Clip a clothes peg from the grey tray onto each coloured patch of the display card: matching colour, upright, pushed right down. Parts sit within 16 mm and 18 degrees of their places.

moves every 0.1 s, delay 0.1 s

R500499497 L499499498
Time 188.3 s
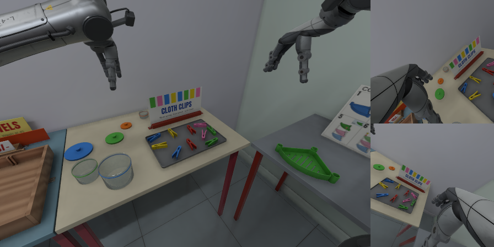C533 R578534372500600500467500594104t509490633i525612635m507613635r489613631e638513282 L448541375500600500533500406104t509510633i525388635m507387635r489387631e393521294

R500498497 L499498498
R500494498e500497503 L499494498e501495501
R500488498e500490502 L500488499e501489501
R500483497e501485502 L500482498e501484502
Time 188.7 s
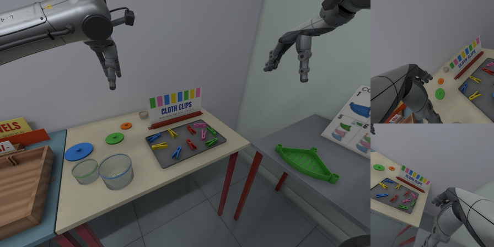C533 R578534372500600500467500594104t509490633i525612635m507613635r489613631e638514282 L448540375500600500533500406104t509510633i525388635m507387635r489387631e393522294

R500479497e501483503 L499478498e501481502
R500474497e501484506 L499474498e502478501
R500473498e501487509 L499473498e503477501
R500476498e501485506 L500476499e502479501
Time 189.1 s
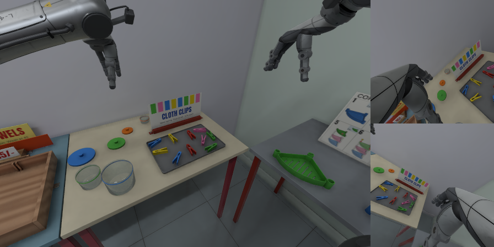C533 R578533372500600500467500594104t509490633i525612635m507613635r489613631e639515283 L448539375500600500533500406104t509510633i525388635m507387635r489387631e394522294

R500479497e500481502 L500478499e502480502
R500479497e500479500 L499479498e501481501
R500479497e500480501 L498478498e501480501
R500478497e500479501 L499478498e501480501
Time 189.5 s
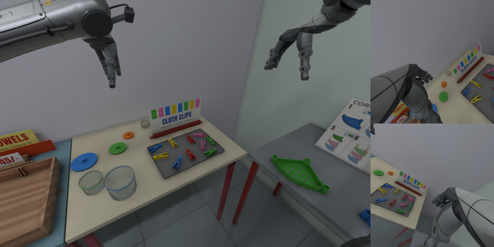C533 R578532372500600500467500594104t509490633i525612635m507613635r489613631e639516284 L448539375500600500533500406104t509510633i525388635m506387635r489387631e394522294

R500478497e500479500 L500478498e502480501
R500480497e500480500 L500479499e501481501
R500481497e500480500 L499479499e501481501
R500480497e500480500 L499479498e501481501
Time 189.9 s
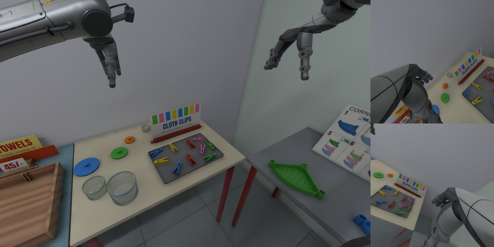C533 R578532372500600500467500594104t509490633i525612635m507613635r489613631e639516284 L448539375500600500533500406104t509510633i525388635m507387635r489387631e394522294

R500479497e500481500 L499480498e501482501
R500480497e500481500 L499480498e501482501
R500482497e500480499 L499481498e501482501
R500481497e500480500 L499480498e501482502
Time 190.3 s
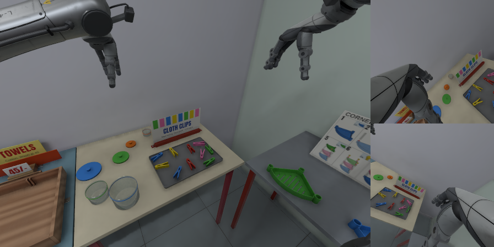C533 R578532372500600500467500594104t509490633i525612635m507613635r489613631e639516284 L448539375500600500533500406104t509510633i525388635m507387635r489387631e394521294

R500479497e500480501 L499479498e501481502
R500479497e500479500 L499479498e501481501
R501483496e500477496 L499483498e500483501
R501488496e500478494 L499488498e500487502
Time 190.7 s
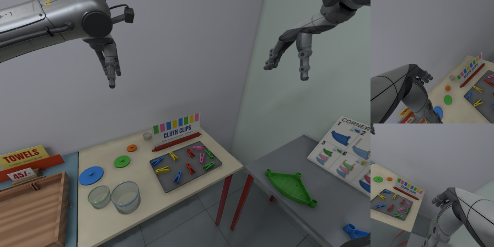C533 R578533372500600500467500594104t509490633i525612635m507613635r489613631e639516284 L448539375500600500533500406104t509510633i525388635m507387635r489387631e394522294

R500493497e500488498 L499493498e501493502
Re500500502
hold
L500499499
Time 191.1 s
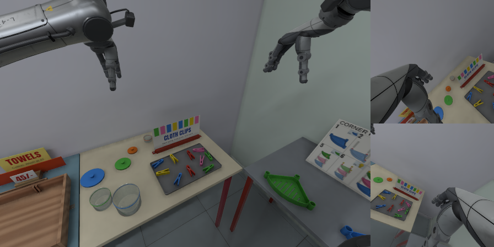C533 R578534372500600500467500594104t509490633i525612635m507613635r489613631e638513282 L448541375500600500533500406104t509510633i525388635m506387635r489387631e393521294

hold
hold
B503500500
B512500500
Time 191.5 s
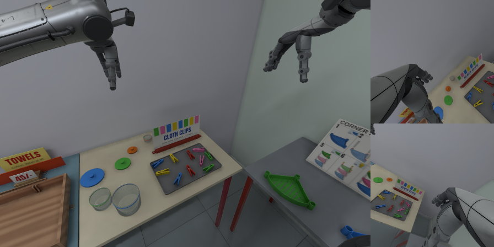C533 R578534372500600500467500594104t509490633i525612635m507613635r489613631e638513282 L448540375500600500533500406104t509510633i525388635m506387635r489387631e393521294

B523500500
B533500500
B540500500
R498500502 B544500500
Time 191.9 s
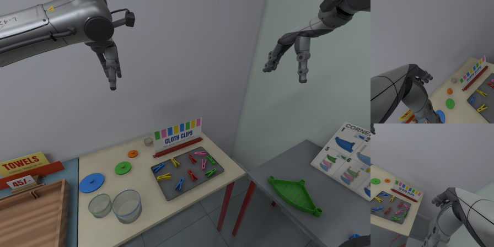C533 R578534373500600500467500594104t509490633i525612635m507613635r489613631e639514282 L447540376500600500533500406104t509510633i525388635m507387635r489387631e394522294

B546500500
B544500500
B538500500
B529500500
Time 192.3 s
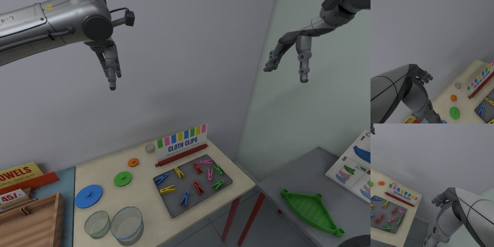C534 R578534372500600499467501595104t509490633i525612635m507613635r489613631e639513279 L448541375500600499533500406104t509510633i525388635m507387635r489387631e394521291

B519500500
B509500500
hold
hold
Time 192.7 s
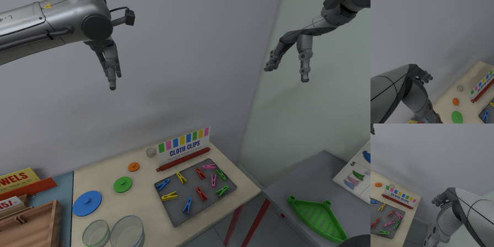C534 R578534371500600499467501595104t509490633i525612635m507613635r489613631e639512280 L448541374500600499533499406104t509510633i525388635m507387635r489387631e394521292

hold
hold
hold
hold
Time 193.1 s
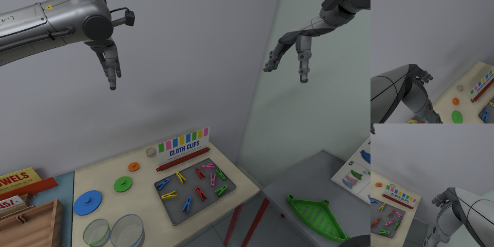C533 R578534372500600500467500594104t509490633i525612635m507613635r489613631e638513282 L448540375500600500533500406104t509510633i525388635m507387635r489387631e393521294

hold
hold
hold
hold
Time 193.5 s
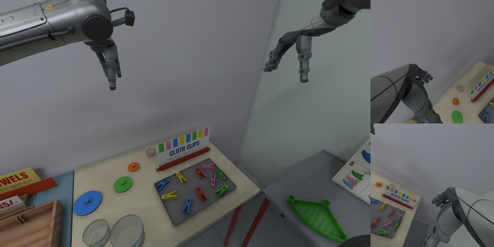C533 R578534372500600500467500594104t509490633i525612635m507613635r489613631e638513282 L448540375500600500533500406104t509510633i525388635m507387635r489387631e393521294

Ri499500500m500495500r500499500
Ri496500500m499469495r499481501
Ri494500500m499443473r499449488
Ri493500499m500445455r500435456
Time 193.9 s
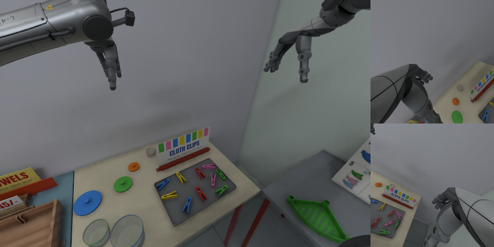C533 R578534372500600500467500594096t509490633i522612635m506591633r488600632e638513282 L448541375500600500533500406104t509510633i525388635m507387635r489387631e393521294

Rm500469453r501455445
Rm501491476r502483459
hold
Rm501500496r501499493
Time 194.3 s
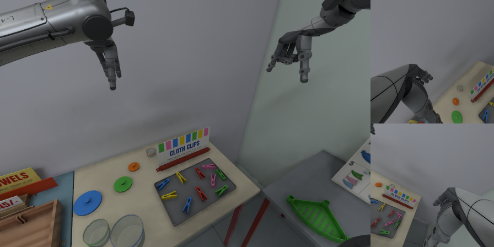C533 R578534372500600500467500594072t509490633i517608636m506547584r489543577e638513282 L448540375500600500533500406104t509510633i525388635m506387635r489387631e393521294

R500500498r500501495
R501503499
R503510501500500498500
R505521506500499495500e503516514
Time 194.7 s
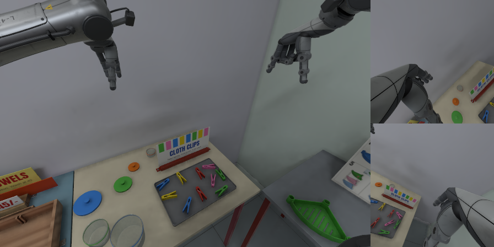C533 R578535372500600500467500594072t509490633i517608636m507548580r489544571e638513282 L448540375500600500533500406104t509510633i525388635m507387635r489387631e393521294

R507534511500499492500
R508546515500498490500e506533525
R506556516500496488500e506541529
R502564515501494487500e503546531
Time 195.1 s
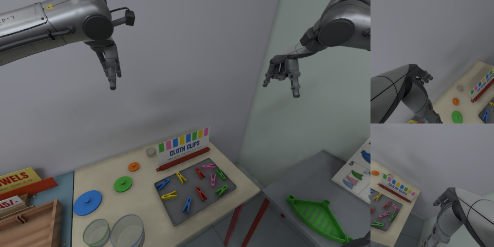C533 R582552379513599499465505594072t509490633i517608636m507547580r489544571e640521289 L448540375500600500533500406104t509510633i525388635m506387635r489387631e394521294

R494568513502493486500e500552533
R486569511503492486500e496560535
R477565510505493488500e490566536
R471560507507496491500e486570532 Le502502502
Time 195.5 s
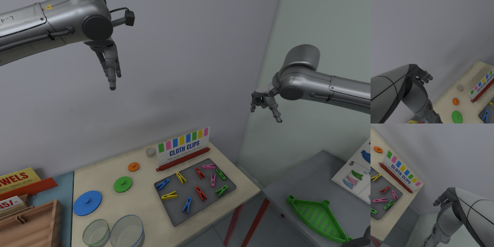C533 R579582386532595504457511590072t509490633i517608636m507547580r489544571e640542301 L448540375500600500533500406104t509510633i525388635m507387635r489387631e393521294

R472555500508500492500e483569525
R476551492509505493500e480568518
R478543486511508494500e478565512
R477536481512510497500e477562507
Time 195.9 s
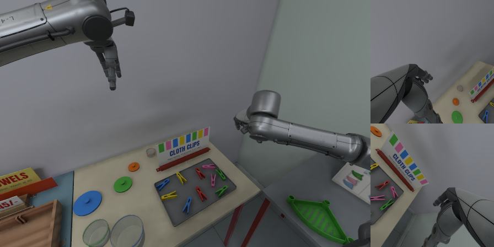C533 R569606385543589514461504592072t509490633i517608636m507547580r489544571e634571311 L448541375500600500533500406104t509510633i525388635m507387635r489387631e393522294

R476528478512510500500e475558503
R477521476512510502500e475552499
R479515475511509503500e476546496
R481510477510509504500e477539496
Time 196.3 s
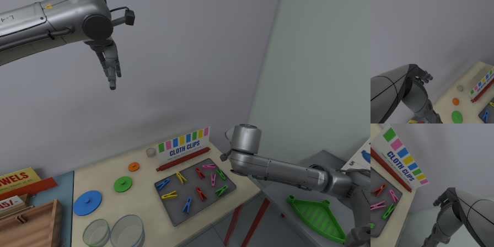C533 R559617376544587523475487596072t509490633i517608636m507547580r489544571e624596312 L448540375500600500533500406104t509510633i525388635m507387635r489387631e394521294

R485506479509508505500e480531495
R488503482507506504500e484524495
R492502486505505503500e488517497
R495501491e492509500
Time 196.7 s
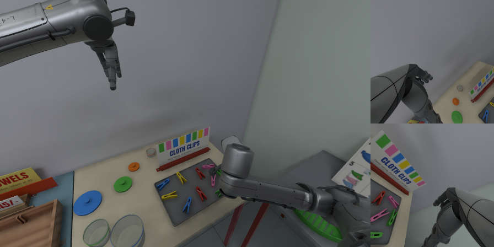C533 R553620369541586529487474596072t509490633i517608636m507547580r489544571e616611309 L448540375500600500533500406104t509510633i525388635m507387635r489387631e394522294

R498500496501501500500
hold
hold
hold
hold
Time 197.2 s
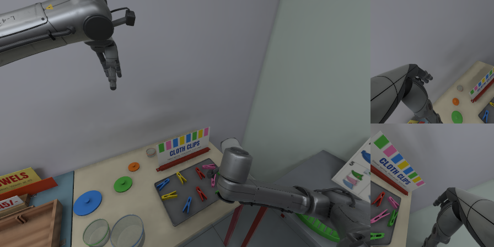C533 R552621367541586530489472595072t509490633i517608636m507547580r489544571e615613309 L448540375500600500533500406104t509510633i525388635m507387635r489387631e394522294

hold
R499498498
R498497498
hold
R499499498
hold
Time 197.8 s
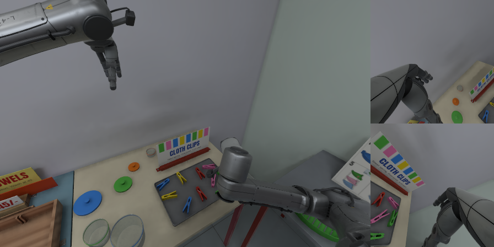C533 R552620367541586530489472595072t509490633i517608636m507547580r489544571e614613309 L448540375500600500533500406104t509510633i525388635m507387635r489387631e394522294

hold
R496505498499499500500t501505501i499500500 L499492498
R493513498497498500500t501508501i499496500 L499484498
R492519498497497499500t502511501i500493500 L499475498
R492523498497496499500t502510500i501491500 L499469498
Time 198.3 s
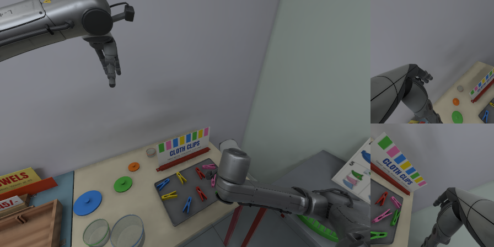C533 R551623367540587529488474596066t509495634i516606636m507547580r489544571e614614308 L448537375500600500533500406104t509510633i525388635m507387635r489387631e395520294

R493526498496496499500t501510500i500491500 L500472498
R493528498495496499500t502509500i500490500 L500480498
R493529499495496499500t502509500i500491500e500504495 L499490498
R494529499496496500500t501509500i500491500e501503495
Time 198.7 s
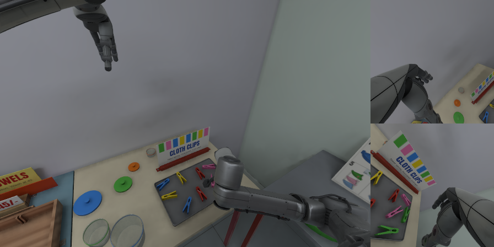C533 R547635367541588526482480596047t511507634i516594636m507547580r489544571e613618305 L448526375500600500533500406104t509510633i525388635m507387635r489387631e398514294

R495529499496496500500t502509500i500491500e502504494
R496529498495496499500t502509500i500490499e500504495 L499499498
R496529498495496499500t501508500i500494499e500504495
R496529498496496499500t501507500i500494500e500504495
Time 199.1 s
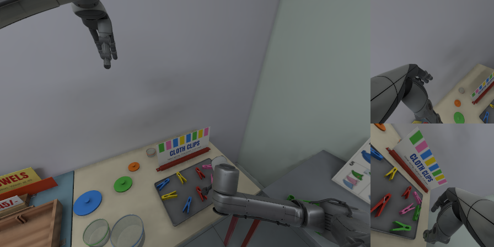C533 R545648367541589522476488596030t513518634i516582636m507547580r489544571e614619303 L448525375500600500533500406104t509510633i525388635m507387635r489387631e399514294

R497528499496496500500t500501499i501494499
R498527499496495500500t501516496i503478495m500500497r500500498
R499525499496496499500t500501500i500499500m499500500r500499500
R499522499496496499500t500506500i500497500m499500500
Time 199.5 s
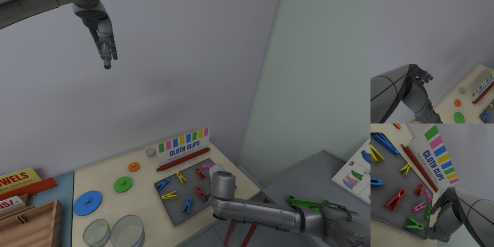C533 R544662366540590518469494595016t515526633i518570634m507547580r489544571e614621300 L448526375500600500533500406104t509510633i525388635m507387635r489387631e399514294

R499517499497497500500t499494502i498511503m500500502r500500501
R499512499498498500500i499506501
R499506499499498500500
hold
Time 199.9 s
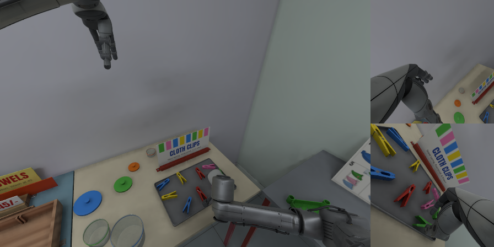C533 R544670366541590515465500594017t515527634i517574636m507547580r489543571e613622299 L448526375500600500533500406104t509510633i525388635m507387635r489387631e399514294

R500499499500500500500
hold
R499498499
hold
L499499497
L498498497
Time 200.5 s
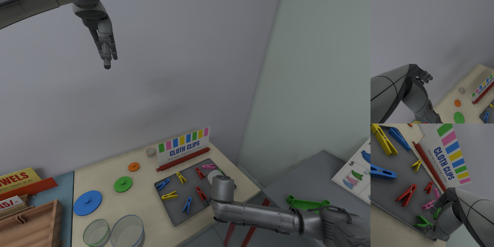C533 R544671366541590515465500593020t514526634i517576635m507547581r489544571e613622299 L448526375500600500533500406104t509510633i525388635m507387635r489387631e398514294

L498498497
hold
hold
R501506497
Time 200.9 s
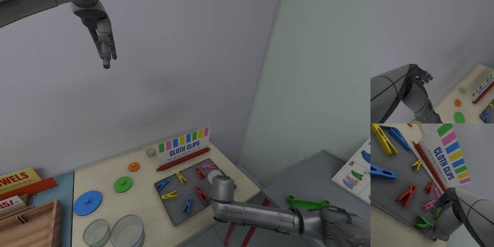C533 R544671366541590515465500593020t514526634i517576635m507547581r489544571e614622299 L448525375500600500533500406104t509510633i525388635m506387635r489387631e398514294

R503513496
R502514497e500502498
R500512498
R500507499
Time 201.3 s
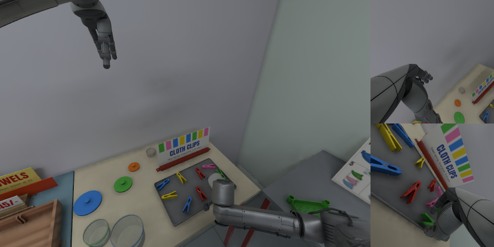C533 R545676366541590515464500593020t514526634i517576635m507547581r489544571e614623298 L448525375500600500533500406104t509510633i525388635m507387635r489387631e398514294

R499504499
R497500501
R496498503
R495497505
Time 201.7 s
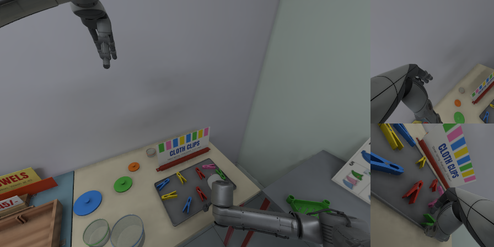C533 R544678366541590515465500593020t514526634i517576635m507547581r489544571e613624298 L448525375500600500533500406104t509510633i525388635m507387635r489387631e398514294

R495497506
R495497506
R495498504
R498503500
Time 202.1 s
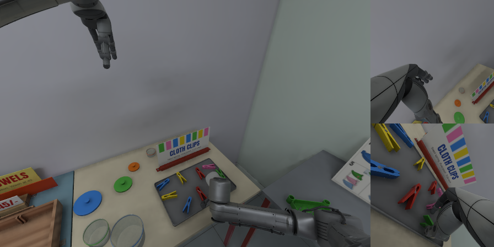C533 R542677369541590515465500594020t514526634i517576635m507547581r489544571e611624300 L448525375500600500533500406104t509510633i525388635m507387635r489387631e398514293

R501508497t501504500i500498500
R502506496t501507500i499495500
R501502496t502510500i500492500
Rt502511500i501490500
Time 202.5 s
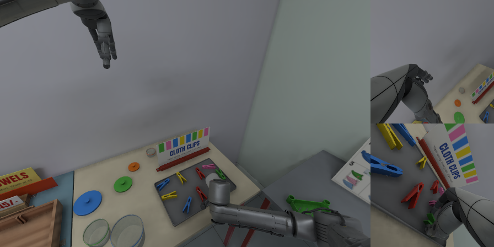C533 R543680369541590515465500593013t515530634i516573636m507547581r489544571e610625299 L448525375500600500533500406104t509510633i525388635m507387635r489387631e398514294

R500499498t501504500i501494500
Rt501515495i502484495m500500498r500500499 L499500498
R500499499t503531486i505468485m500500496r500500497
Rt506543477i509458476
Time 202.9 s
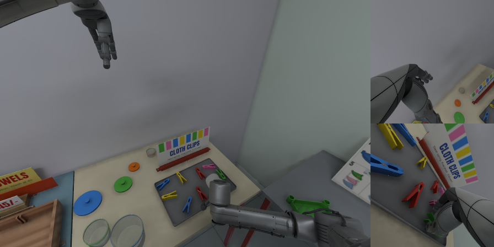C533 R543680368541590515464500593008t516534635i517568636m507548579r489544571e611625299 L448525375500600500533500406104t509510633i525388635m507387635r489387631e398514294

Rt505541478i507462478m500500497r500500497
R499497499t504535482i505470483m500500497r500500497
R499491499t502527488i504476489m500500497r500500497
R499483500499499502500t502519492i503483493m500500497r500500497
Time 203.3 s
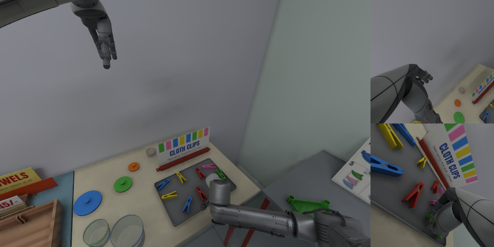C533 R543679368541590515465500593000t517540633i518561633m507548575r489544566e611625299 L448525375500600500533500406104t509510633i525388635m506387635r489387631e398514293

R498473501497499506500t501515494i502487495m500500497r500501497e509487508
R497465502496499509500t501516494m500500497r500501497e512483510
R494458504494499512500t501519493i502483493m500500497r500501497e512480511
R491454506493499515500t501517494i503484494m500500497e511479512
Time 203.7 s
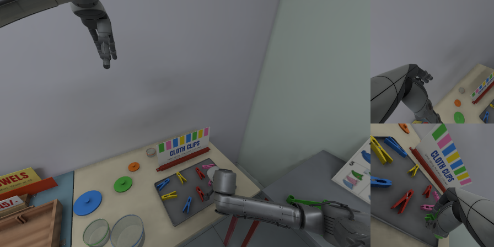C533 R541667369531594512463501593002t517538633i517564634m507548571r489545563e615620301 L448525375500600500533500406104t509510633i525388635m507387635r489387631e398514293

R487454508492499516500t501520493i503482493m500500497r500501498e508480514
R484455510492499517500t502518494i503484494m500501498e504482516
R480457512492499517500t502523491i504480492r500502499
R477460513492499516500t503527488i505475489
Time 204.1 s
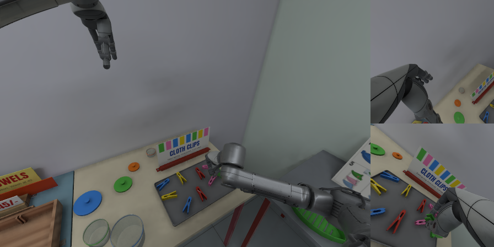C533 R534647373506600500461502592003t516537634i517564634m507548568r489546560e618611307 L448525375500600500533500406104t509510633i525388635m506387635r489387631e398514294

R474463515492499516500t502519493i502483494m500500499
R472466516493499517500t501517494i502484494
R470470517493499517500t501518493i503483493
R469473518493499517500t502523490i504477490
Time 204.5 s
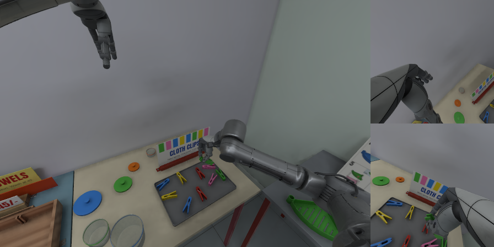C533 R522632380482598488459503591002t517538633i517564635m507549567r489547560e614607315 L448525375500600500533500406104t509510633i525388635m507387635r489387631e398514293

R466475519493498517500t503528487i505473487
R465479520493498516500t503532485i506470485
R463482521493499516500t504534483i507467482
R462485521493500517500t504537480i507465479m500500501
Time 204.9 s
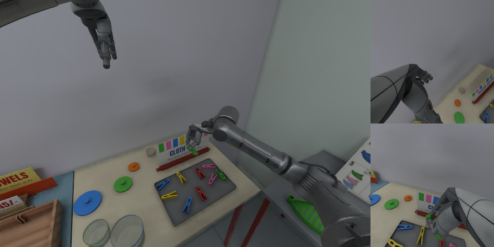C533 R506622389459588476455504589000t517541632i518562634m507549567r489547560e604606323 L448525374500600500533500406104t509510633i525388635m507387635r489387631e398514293

R461489521493499517500t504536480
R461492522493499517500t505538479i508463478
R461494524493500517500t505537479
R462498524493500516500t505537479
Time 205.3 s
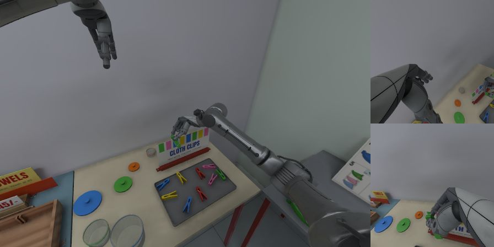C533 R488616398439571465453503588000t517542632i518562634m507548568r489547560e590609330 L448525374500600500533500406104t509510633i525388635m507387635r489387631e398513293

R467502521493499516500t504537480
R474504518493500516500t504536480
R483505514494500513500t504536481i508463479
R490505509496500510500t504536480
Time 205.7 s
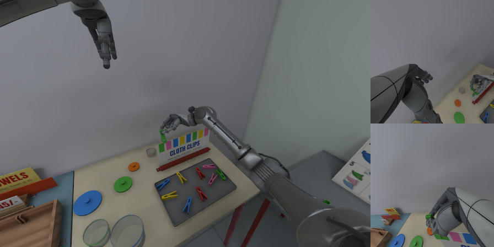C533 R475616407425550457451501587000t517542632i517562634m507548568r489547560e574610334 L448525374500600500533500406104t509510633i525388635m507387635r489387631e399513293

Rt504536481
R499501499500501501500t503532484i507466482
Rt502528487i506470485m500500499
Rt501520492i504477490m500501498r499500499
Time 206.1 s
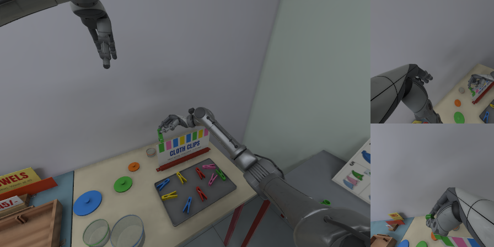C533 R473617409422543455451500587000t517541632i517562634m507548568r489547560e570611334 L448525374500600500533500406104t509510633i525388635m506387635r489387631e398513293

Rt500514495i502485494
Rt500514495i501486495m499500500
R501501498504502502500t501515495m500500501r500500501
R502504496509504506500t501517494
